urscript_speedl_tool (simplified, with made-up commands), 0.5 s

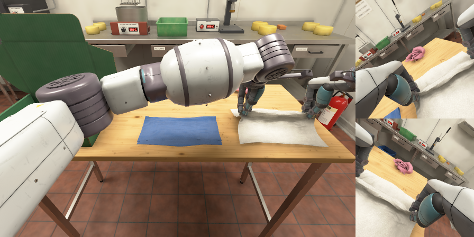R 469 356 510, -1 100 1, 7 -1 100, 0, tips 21 44 153, 31 61 154, 7 58 152. L 245 356 525, 0 100 1, -7 1 -100, 0, tips 21 -47 154, 30 -63 155, 8 -61 154. Base. Head 0 37. Camera 413, 0 60 80, 100 0 0

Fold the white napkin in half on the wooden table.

right: speedl(in_tool([0.004, -0.015, -0.112, 0.00, 0.00, -0.03]), a=5)
right: rq_move(255)
right: set_thumb([0.000, 0.000, 0.000])
right: set_index([0.000, 0.000, 0.000])
right: set_middle([0.000, 0.000, 0.000])
left: speedl(in_tool([-0.003, 0.019, -0.111, 0.00, 0.00, -0.03]), a=5)
left: rq_move(255)
left: set_thumb([0.000, 0.000, 0.000])
left: set_index([0.000, 0.000, 0.000])
left: set_middle([0.000, 0.000, 0.000])
set_base([0.000, 0.000, 0.000])
set_head([0.00, 0.00])
